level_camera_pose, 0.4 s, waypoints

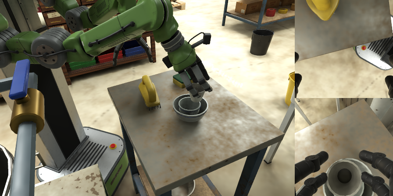R 137 360 525, 53 85 -6, -11 0 -99, 43, tips 18 -30 147, 18 30 147, -18 33 147, -18 -32 147. L -91 390 784, -1 100 -7, -99 -2 -11, 126, tips 18 74 147, 18 -74 147, -18 -74 147, -18 74 147. Camera 1284, -5 60 80, 100 8 0
R534590381553585494489500401043t500500500i500500500m500500500r500500500 L477597446499600493401498489126t500500500i500500500m500500500r500500500

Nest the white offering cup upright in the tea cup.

R529595380553585494489500401044m500482496r500516496
